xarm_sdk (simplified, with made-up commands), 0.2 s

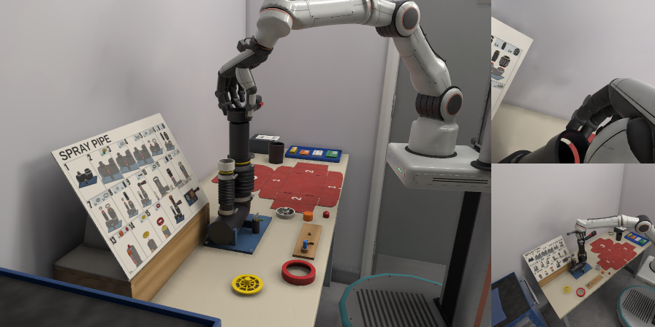R 718 270 372, -5 -11 -99, 81 -59 2, 64, tips 21 25 176, 30 110 178, 5 112 179, -18 102 173, -39 107 156. Base. Camera 563 1388 586, 11 -94 -32, -99 -12 1
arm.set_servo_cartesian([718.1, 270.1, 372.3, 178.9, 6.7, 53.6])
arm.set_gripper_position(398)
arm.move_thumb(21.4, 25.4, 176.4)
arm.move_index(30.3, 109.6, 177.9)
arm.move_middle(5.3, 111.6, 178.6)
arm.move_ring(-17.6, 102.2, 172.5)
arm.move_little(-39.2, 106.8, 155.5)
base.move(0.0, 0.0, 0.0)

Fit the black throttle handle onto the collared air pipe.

arm.set_servo_cartesian([718.8, 269.4, 365.1, 178.9, 6.6, 53.6])
arm.set_gripper_position(304)
arm.move_thumb(23.4, 62.4, 167.3)
arm.move_index(29.3, 86.7, 173.9)
arm.move_middle(6.4, 95.3, 174.6)
arm.move_ring(-17.7, 101.5, 172.5)
arm.move_little(-39.1, 106.7, 155.5)
base.move(0.1, -0.1, 0.0)
